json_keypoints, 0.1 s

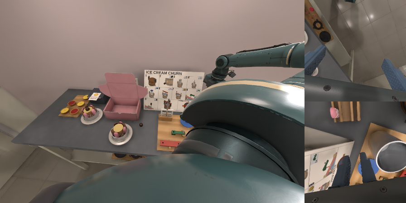R 193 -622 172, -1 0 -100, -95 31 1, 20. L 300 230 386, 0 -1 -100, 0 100 -1, 110. Base. Head -43 45. Camera 89 -56 580, 52 -49 -70, -69 -73 0
{"right": {"points": [193.7, -622.2, 291.8, 211.4, -628.2, 171.7, 173.8, -615.9, 172.0]}, "left": {"points": [299.0, 230.7, 505.9, 299.5, 295.1, 385.5, 299.7, 165.1, 386.2]}, "base": [0.0, 0.0, 0.000], "head": [-0.756, 0.780]}

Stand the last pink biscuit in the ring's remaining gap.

{"right": {"points": [196.1, -675.6, 287.3, 213.9, -684.0, 167.3, 177.7, -668.0, 167.4]}, "left": {"points": [299.3, 230.4, 505.7, 299.8, 294.8, 385.4, 300.0, 164.8, 386.0]}}
